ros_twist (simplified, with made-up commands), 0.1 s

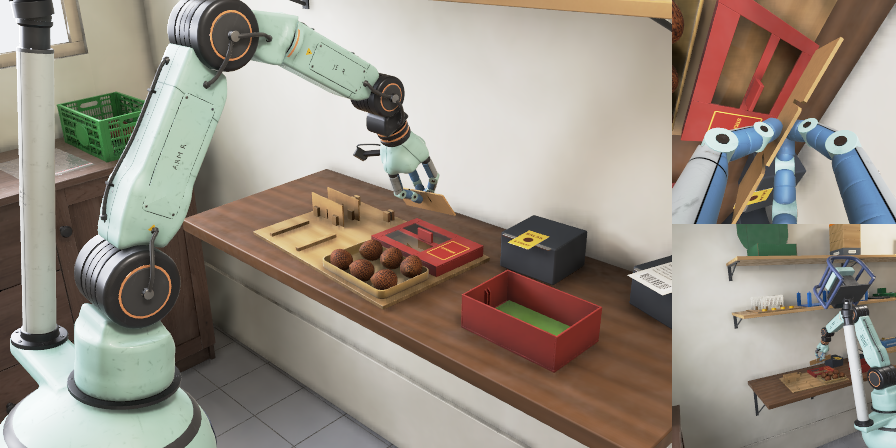R 583 -11 132, 45 0 -89, 89 -10 45, 0, tips 0 -10 147, 6 4 146, -5 4 146. Base. Camera -412 -925 675, 59 70 -41, 75 -66 -5

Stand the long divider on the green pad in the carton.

twist: {linear: {x: -0.066, y: -0.216, z: 0.010}, angular: {x: -0.19, y: 0.01, z: -0.03}}
gripper: {position: 0.000}
thumb: {thumb_x: 0.000, thumb_y: 0.000, thumb_z: 0.000}
index: {index_x: 0.000, index_y: 0.000, index_z: 0.000}
middle: {middle_x: 0.000, middle_y: 0.000, middle_z: 0.000}
cmd_vel: {linear: {x: 0.000, y: 0.000}, angular: {z: 0.00}}
